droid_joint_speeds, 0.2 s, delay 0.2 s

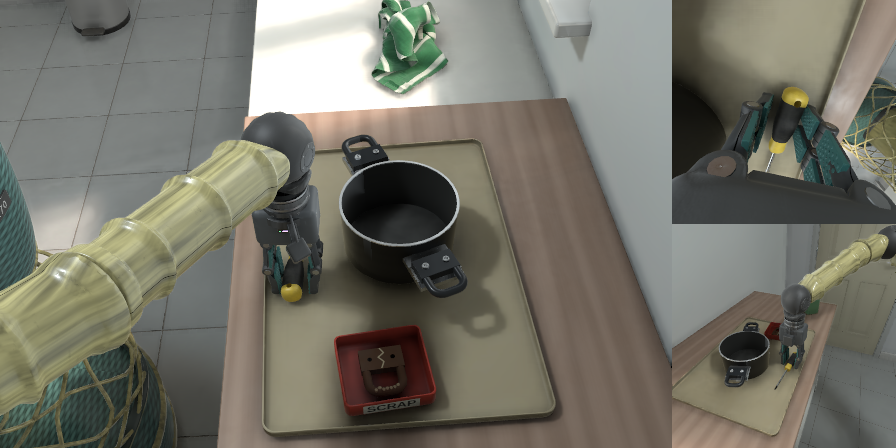R joints 117 33 66 113 109 74 -24, 653 -43 24, 0 0 -100, -99 -11 0, 39. Torso joints 435. Camera 845 -688 836, -13 67 -73, 99 14 -5

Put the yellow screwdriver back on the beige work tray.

[0.14, 0.09, 0.16, -0.04, 0.18, 0.26, -0.09, 0.65, 0.000]
